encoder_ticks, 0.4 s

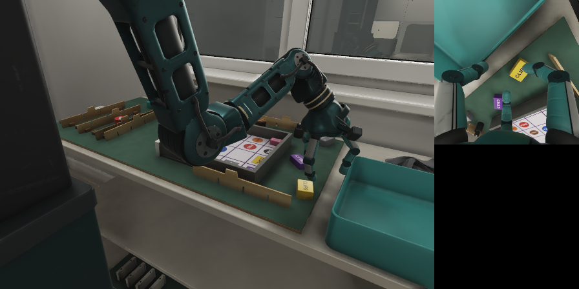R joints 19 10 104 -36 -84 -131, 440 -203 85, 5 -10 -99, -27 96 -11, 71, tips 0 -46 154, 37 21 152, -37 21 153. Torso joints 685. Base. Camera -161 -275 407, 77 46 -43, 52 -86 1
2262,2165,3232,1636,1090,560,71,0,-46,154,37,21,152,-37,21,153,685,0,0,2048

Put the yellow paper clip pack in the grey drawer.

2274,2178,3211,1660,1085,552,70,0,-45,153,37,21,152,-36,21,153,686,0,0,2048
